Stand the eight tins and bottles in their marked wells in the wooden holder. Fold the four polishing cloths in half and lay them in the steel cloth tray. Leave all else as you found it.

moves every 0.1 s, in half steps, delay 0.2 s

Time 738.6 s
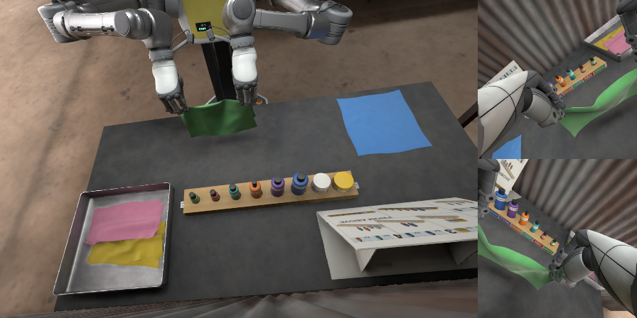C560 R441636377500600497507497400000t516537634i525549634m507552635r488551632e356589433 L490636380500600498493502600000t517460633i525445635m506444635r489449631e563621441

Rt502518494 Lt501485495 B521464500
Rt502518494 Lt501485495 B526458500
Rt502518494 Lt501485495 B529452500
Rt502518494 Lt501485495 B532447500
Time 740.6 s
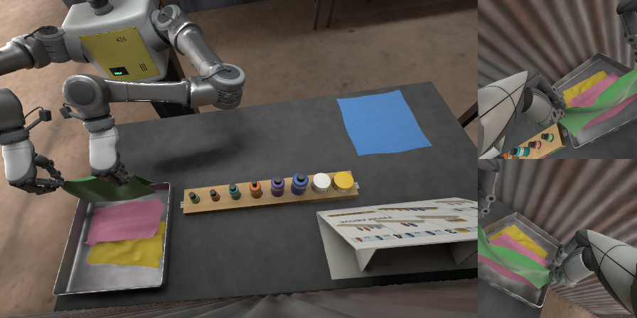C560 R356637318500600498507498400000t516537634i525549634m507552635r488551632e272589375 L405637321500600498493502600000t517460634i525445635m506444635r489449631e479621382

Rt502518494 Lt501485494
Rt502518494 Lt501485495
Rt502518494 Lt501485495
Rt502518494 Lt501485495
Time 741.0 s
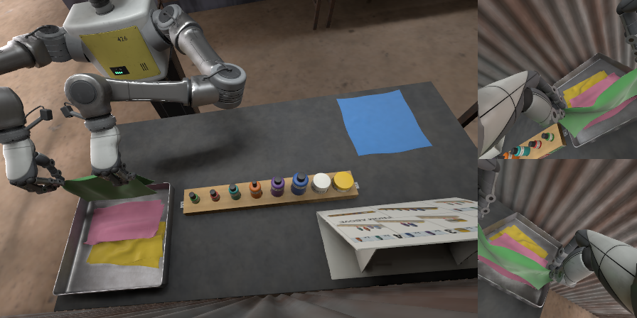C560 R357637318500600498506498400000t516537634i525549634m507552635r488551632e272589375 L405637321500600498493502600000t517460633i525445635m506444635r489449631e479621382

Rt502518494 L500498503t501485495
Rt502518494 Lt501485495
Rt502518494 Lt501485495
Rt502518494 Lt501485495
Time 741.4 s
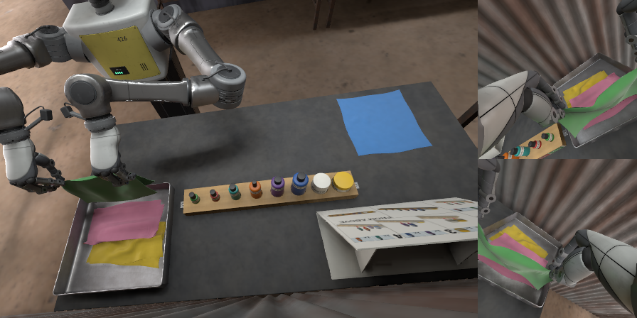C560 R357637318500600498507498400000t516537634i525549634m507552635r488551632e272589375 L405637321500600498493502600000t517460633i525445635m506444635r489449631e479621382

Rt502518494 Lt501485495
Rt502518494 Lt501485495
Rt502518494 Lt501485494
Rt502518494 Lt501485494
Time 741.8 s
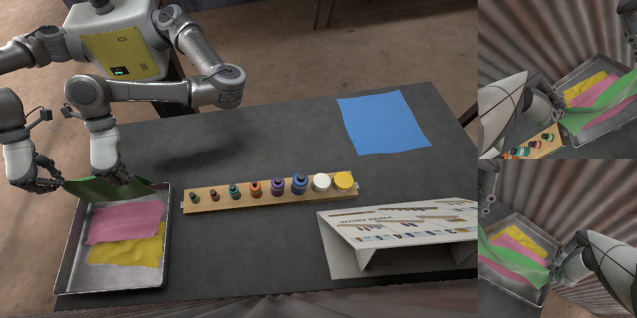C560 R357637318500600498507498400000t516537634i525549634m507552635r488551632e272589375 L405637321500600498493502600000t517460634i525445635m506444635r489449631e479621382

Rt502518494 Lt501485494
Rt502518494 Lt501485495
Rt502518494 Lt501485495
Rt502518494 Lt501485495
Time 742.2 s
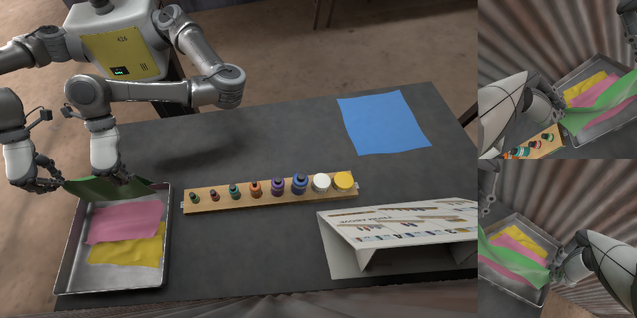C560 R357637318500600498507498400000t516537634i525549634m507552635r488551632e272589375 L405637321500600498493502600000t517460633i525445635m506444635r489449631e479621382

Rt502518494 Lt501485495
Rt502518494 Lt501485495
Rt502518494 Lt501485495
Rt502518494 Lt501485495
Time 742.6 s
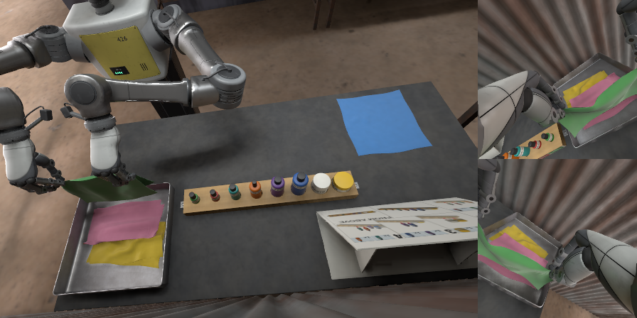C560 R357637318500600498507498400000t516537634i525549634m507552635r488551632e272589375 L405637321500600498493502600000t517460634i525445635m506444635r489449631e479621382

R500498497t502518494 L500498497t501485495
R501500488498500499500t502518494 L501498488498500499500t501485495
R502502477496500499500t502518494 L502500477496500499500t501485494
R501502464494500501500t502518494 L502502465494500501500t501485494
R502502455494500501500t502518494 L504504456494500501500t501485494
R502502448494500498500t502518494 L504502449493500500500t501485495
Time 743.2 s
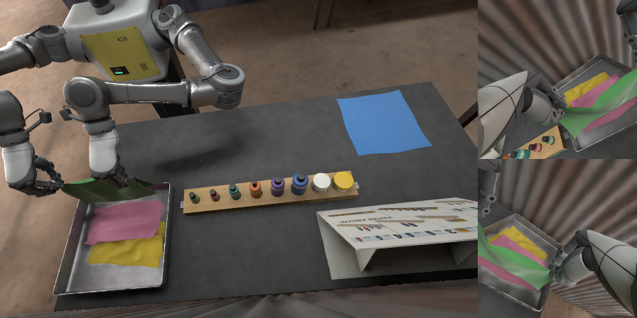C560 R357637315500600496507496400000t516537634i525549634m507552635r488551632e273590374 L405637318500600497493503600000t517460634i525445635m506444635r489449631e478621382

R502502445491500499500t502518494 L502502445491500499500t501485495
R501502442491500499500t502518494 L503502443491500499500t501485495
R503504443491500499500t502518494 L503504443491500499500t501485495
R503504443491500499500t502518494 L504504445490500500500t501485495
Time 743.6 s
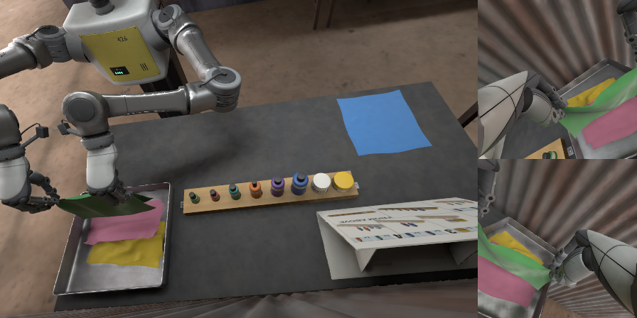C560 R357638303500600492507492401000t516537634i525549634m507552635r488551632e277592372 L406638306501600493493507599000t517460633i525445635m506444635r489449631e475622380

R502502445491500499500t502518494 L503502446490500500500t501485495
R502502445491500499500t502518494 L502502445490500500500t501485495
R503502443490500500500t502518494 L503502443490500500500t501485495e475498487
R503502443490500500500t502518494 L503502443490500500500t501485495
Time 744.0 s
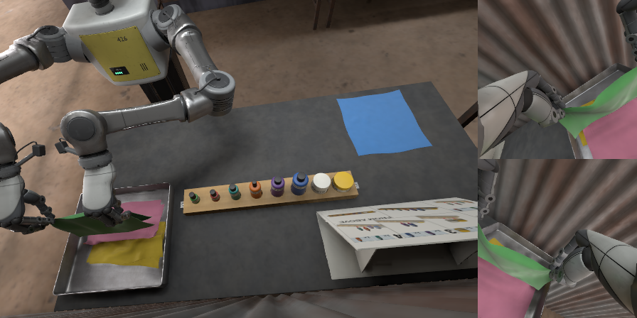C560 R358639290501599487507487401000t516537634i525549634m507552635r488551632e281595369 L407639293501599487493513599000t517460633i525445635m506444635r489449631e470623378

R503502443491500499500t502518494 L504502445491500499500t501485494
R502504445491500499500t502518494 L503502446491500499500t501485494
R503504446491500499500t502518494 L503502446490500500500t501485494
R502504448491500499500t502518494 L504504449490500500500t501485495
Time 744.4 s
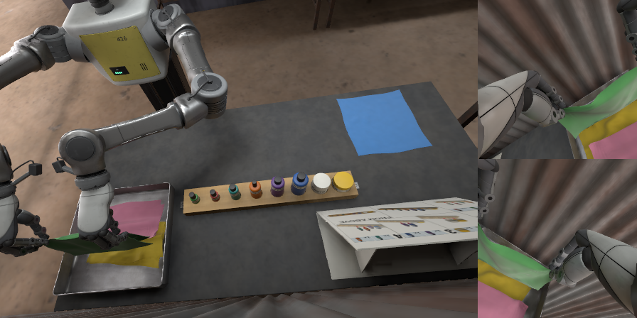C560 R358640277501598482507482402000t516537634i525549634m507552635r488551632e287598366 L407640280501598482493518598000t517460634i525445635m506444635r489449631e465622375

R502506455491500499500t502518494 L502508455491500499500t501485495
R504510463491500499500t502518494 L502510462493500500500t501485495
R503516471t502518494 L502514470494500501500t501485495
R502518477496502499500t502518494 L502518477494500501500t501485495
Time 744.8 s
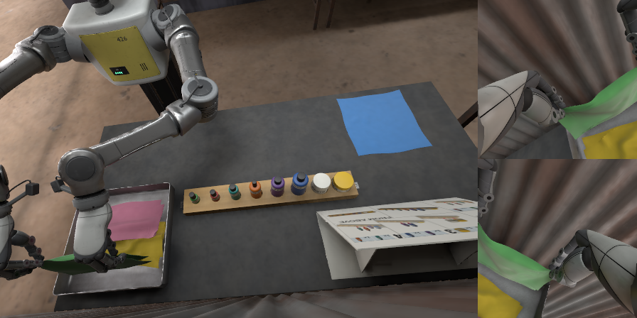C560 R359642265502597478507477403000t516537634i525549634m507552635r488551632e294601364 L408642268502597477494523597000t517460633i525445635m506444635r489449631e458623373

R502520480494500501500t502518494 L502520480496500499500t501485495
R501518481494500501500t502518494 L501520481496500499500t501485495
R500518486t502518494 L499520487496500499500t501485495
R501518491t502518494 L500518493t501485494
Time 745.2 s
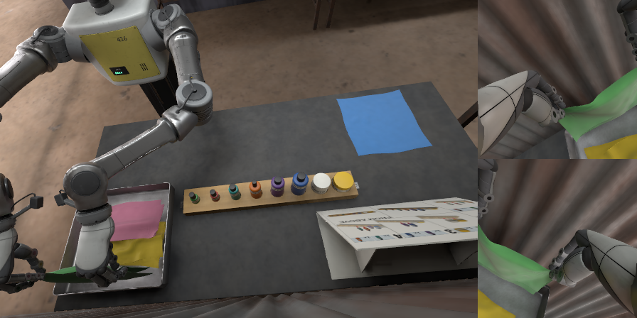C560 R359646258501597474507474404000t516537634i525549634m507552635r488551632e299604363 L409646262502597475494525596000t517460633i525445635m506444635r489449631e454625372

R501518498498500499500t502518494 L501516498t501485494
R499518504t502518494 L500518503t501485495
R499518512t502518494 L500520510t501485495e503510502
R499518519t502518494 L497520518t501485495
